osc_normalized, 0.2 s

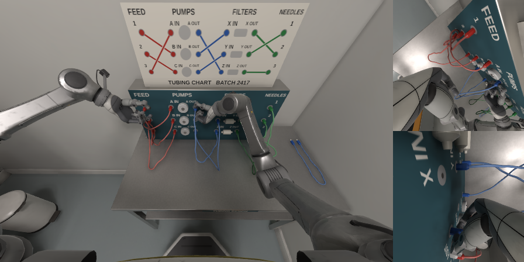R 696 12 269, 59 81 -5, -8 0 -100, 2, tips 17 37 122, 19 63 123, 7 47 71, -11 45 63. L 553 184 360, 0 -99 -13, -11 -13 99, 17, tips 16 -27 122, 17 -74 123, 7 -47 80, -11 -43 72. Base. Head 0 46. Camera 138 2 685, 69 0 -72, 0 -100 0

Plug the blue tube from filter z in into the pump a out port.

[-0.002, 0.000, 0.000, 0.000, 0.000, 0.000, 0.68, -0.007, -0.073, 0.006, -0.013, 0.074, 0.012, 0.000, 0.003, 0.010, 0.000, 0.002, 0.011, -0.003, 0.000, 0.001, 0.000, 0.000, 0.000, 0.68, 0.000, 0.000, 0.000, 0.000, 0.000, 0.000, 0.000, 0.000, 0.000, 0.000, 0.000, 0.000, -0.002, 0.000, 0.000, 0.000, 0.000]
